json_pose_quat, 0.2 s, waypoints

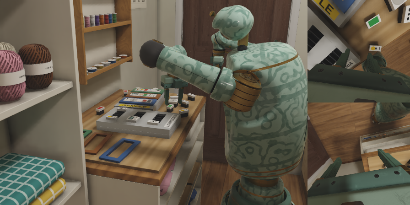R 261 -503 118, -1 0 -100, -1 100 0, 110. L 403 -69 97, 5 -6 -100, -80 -60 0, 53. Base. Camera 74 1246 532, 29 -91 -31, -95 -30 0
{"right": {"position": [0.261, -0.503, 0.118], "rotation": [0.004, 0.004, -1.000, 0.002], "gripper": 0.110}, "left": {"position": [0.403, -0.069, 0.097], "rotation": [0.016, 0.894, -0.445, 0.037], "gripper": 0.053}, "base": [0.000, 0.000, 0.000]}

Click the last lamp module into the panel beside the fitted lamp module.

{"right": {"rotation": [0.004, 0.004, -1.000, 0.001]}, "left": {"position": [0.373, -0.105, 0.092], "rotation": [0.002, 0.926, -0.378, 0.009]}}
